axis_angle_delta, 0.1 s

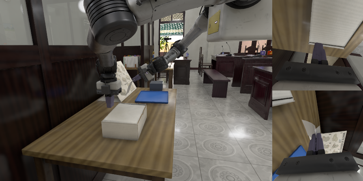R 463 -200 983, 86 1 -50, 50 1 86, 0. L 503 108 930, 0 0 -100, -100 -1 0, 0. Base. Camera 225 758 1172, 23 -94 -26, -97 -23 -3

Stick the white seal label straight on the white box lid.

right position: -0.7 6.0 -0.1; rotation: 0.52 -0.64 0.57 0.1; gripper: 0.3
left position: 0.0 0.0 0.0; rotation: -0.99 0.07 0.11 0.2; gripper: 0.3
